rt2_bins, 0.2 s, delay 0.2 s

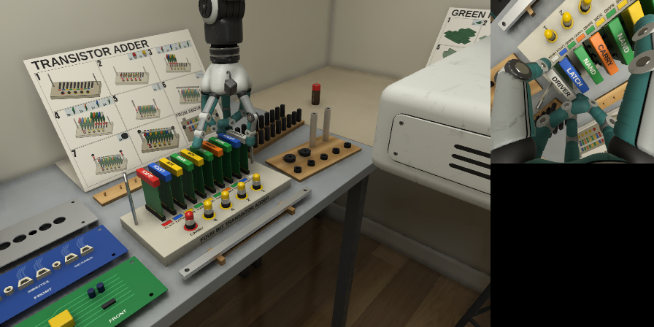R 577 35 106, -8 8 -99, 100 1 -8, 42, tips 0 -64 148, 111 -36 129, 8 9 141, -7 9 140, 16 5 117. Base. Camera 29 490 441, 64 -58 -50, -69 -72 -4

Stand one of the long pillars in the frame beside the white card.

0 128 128 128 128 128 128 143 128 140 132 128 128 128 128 129 131 127 130 132 128 128 128 128 128 128
